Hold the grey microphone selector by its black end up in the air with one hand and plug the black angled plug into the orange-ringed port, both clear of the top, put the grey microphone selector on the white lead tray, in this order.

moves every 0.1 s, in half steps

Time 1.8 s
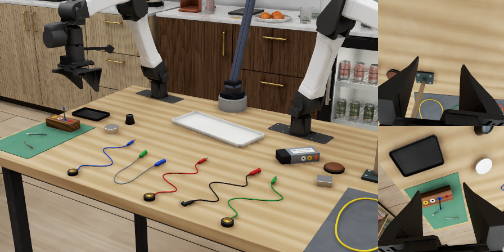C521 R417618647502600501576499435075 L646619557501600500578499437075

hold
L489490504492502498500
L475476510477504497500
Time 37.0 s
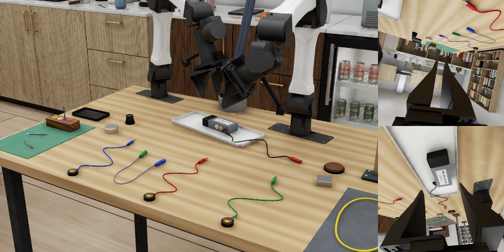C521 R511619633521594474575502566064 L521604571422553532463501407013

hold
hold
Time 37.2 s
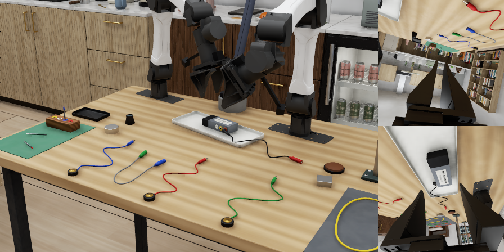C521 R511619633521594474575502566064 L521604571422553532463501407013

hold
hold
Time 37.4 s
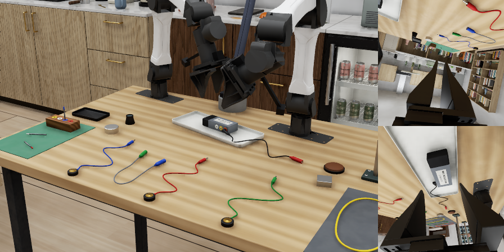C521 R511619633521594474575502566064 L521604571422553532463501407013

hold
hold
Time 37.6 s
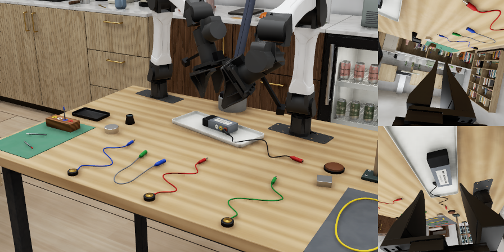C521 R511619633521594474575502566064 L521604571422553532463501407013

hold
hold
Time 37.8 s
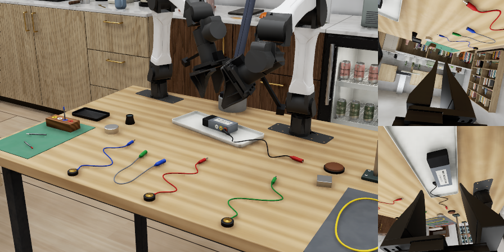C521 R511619633521594474575502566064 L521604571422553532463501407013

hold
hold
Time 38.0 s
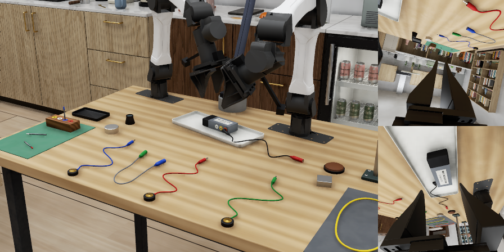C521 R511619633521594474575502566064 L521604571422553532463501407013

hold
hold
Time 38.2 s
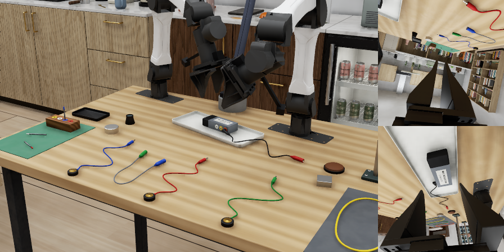C521 R511619633521594474575502566064 L521604571422553532463501407013

hold
hold
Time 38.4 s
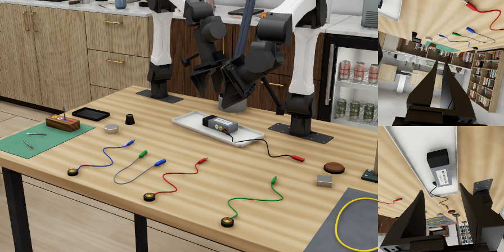C521 R511619633521594474575502566064 L521604571422553532463501407013

done
